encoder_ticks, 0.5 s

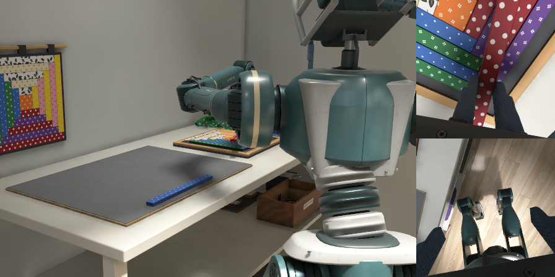R joints 140 21 -98 92 -43 99 -109, 349 -47 312, 0 0 -100, 0 -100 0, 110. L joints 87 28 -75 68 -97 102 21, 574 189 72, -1 0 -100, -31 -95 0, 21. Torso joints 257. Base. Camera -1075 347 419, 97 -2 -22, -2 -100 1
3644,2285,930,3092,1560,3175,811,110,3040,2365,1190,2816,943,3206,2282,21,257,0,0,2048

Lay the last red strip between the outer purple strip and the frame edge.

3644,2285,930,3092,1560,3174,811,110,3068,2200,1168,2598,925,3177,2056,16,257,0,0,2048
